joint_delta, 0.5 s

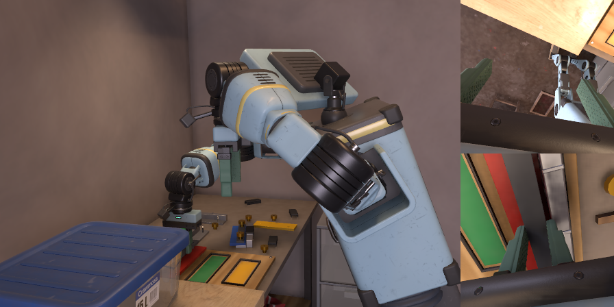R joints 114 13 -106 79 -84 75 -15, 535 -40 56, 0 0 -100, 98 -18 0, 25. L joints 169 73 -108 119 -56 115 -129, 311 368 365, 0 1 -100, 0 -100 -1, 110. Torso joints 452. Base. Camera 160 1282 589, 16 -97 -17, -99 -16 -3

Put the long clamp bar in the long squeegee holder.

R497499499498498497499515
